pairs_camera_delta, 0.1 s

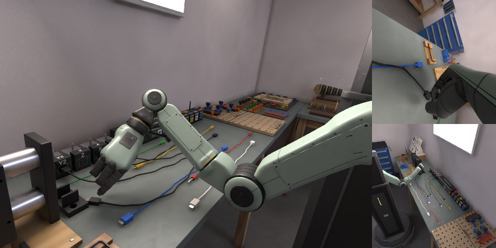R -217 164 609, -58 76 30, -7 32 -95, 17, tips 20 31 149, 20 81 150, 8 53 89, -14 48 80. Base. Camera 425, 9 -94 -33

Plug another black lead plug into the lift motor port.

position x=-8 y=+6 z=-18 rotation rx=+0.0 ry=+0.1 rz=+0.0 grip=+1 thumb thumb_x=+0 thumb_y=-1 thumb_z=+0 index index_x=+0 index_y=-1 index_z=+0 middle middle_x=+0 middle_y=+0 middle_z=+0 ring ring_x=+0 ring_y=+0 ring_z=+0 | base forward=+0 left=+0 turn_left=+0.0
